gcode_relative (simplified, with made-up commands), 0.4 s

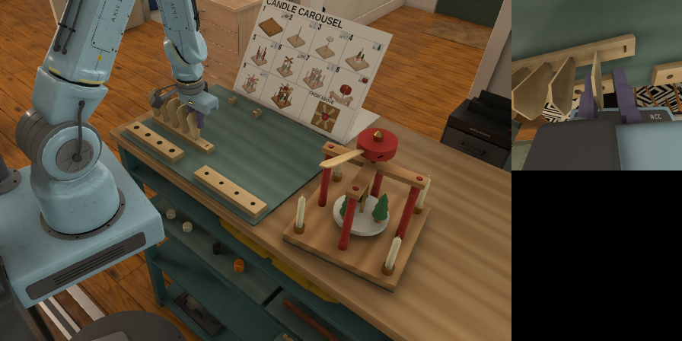R 394 125 85, 0 -2 -100, 19 -98 2, 19. Base. Camera -30 -710 710, 45 61 -65, 81 -59 1

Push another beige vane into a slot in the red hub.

G91 G1 X0.3 Y-0.3 Z-0.2 A-0.1 B-0.2 C0.0 S0.0
